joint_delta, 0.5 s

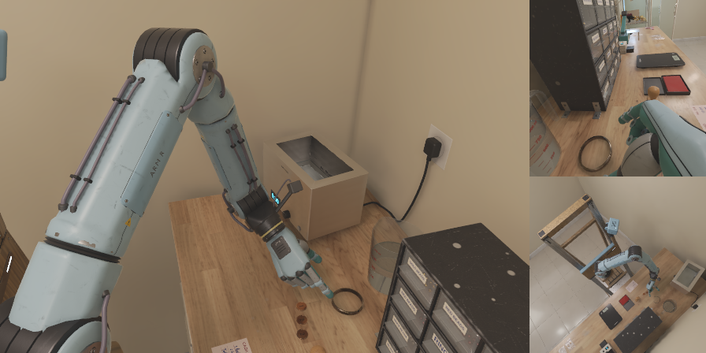R joints -53 50 -8 112 119 -56 34, 674 173 85, 68 -11 -73, -16 -99 0, 59, tips 15 -4 124, 15 98 126, 6 43 74, -10 41 66, -21 39 59. Torso joints 772. Camera 358 -433 785, 24 80 -55, 96 -28 1

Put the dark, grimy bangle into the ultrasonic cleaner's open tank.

R516531495489487522516499t500500500i500499500m500500500r500500500l500500500
